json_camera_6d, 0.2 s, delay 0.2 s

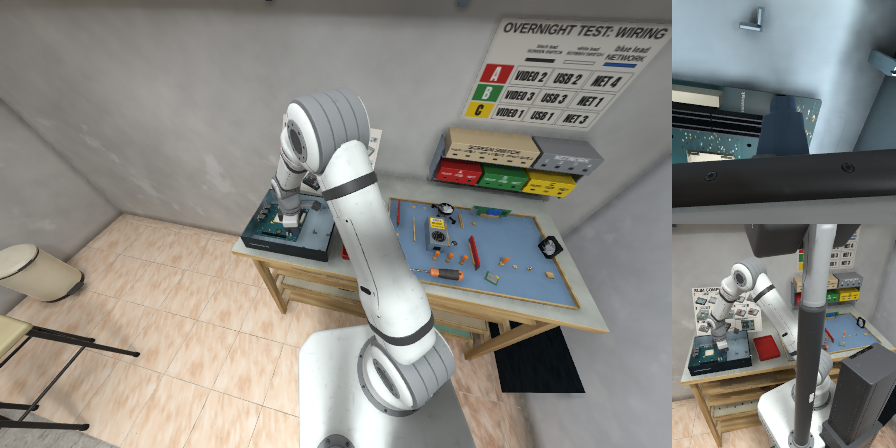R -148 30 832, 0 65 76, 3 76 -65, 0. Base. Camera 1536, 0 -65 -76
{"arm": {"position": [-0.148, 0.030, 0.832], "rotation": [1.000, -0.021, 0.020, 0.028, 0.763, -0.646], "gripper": 0.000}, "base": [0.000, 0.000, 0.000]}

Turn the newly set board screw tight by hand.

{"arm": {"position": [-0.146, 0.029, 0.831], "rotation": [1.000, -0.026, 0.012, 0.028, 0.763, -0.646], "gripper": 0.014}, "base": [0.000, 0.000, 0.000]}
